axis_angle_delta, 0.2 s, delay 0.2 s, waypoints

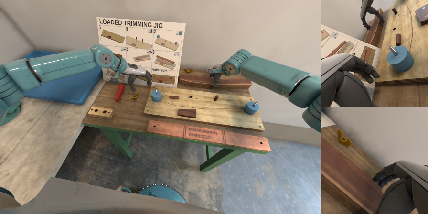R 710 -185 19, 0 0 -100, 100 0 0, 69, tips 15 4 124, 24 89 126, 6 89 125. L 586 178 50, 3 -5 -100, -61 79 -6, 65, tips 16 -7 124, 24 -87 126, 7 -86 125. Base. Camera 170 12 489, 57 10 -82, 17 -99 0

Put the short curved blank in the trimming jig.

right position: 0.0 -0.1 0.0; gripper: 6.9; thumb: 0.0 0.0 0.0; index: 0.0 0.0 0.0; middle: 0.0 0.0 0.0
left position: 0.5 9.2 0.0; rotation: -0.12 -0.06 -0.99 26.2; gripper: 6.6; thumb: 0.0 0.1 0.0; index: 0.0 -0.1 0.0; middle: 0.0 -0.1 0.0
base: 0.0 0.0 0.0
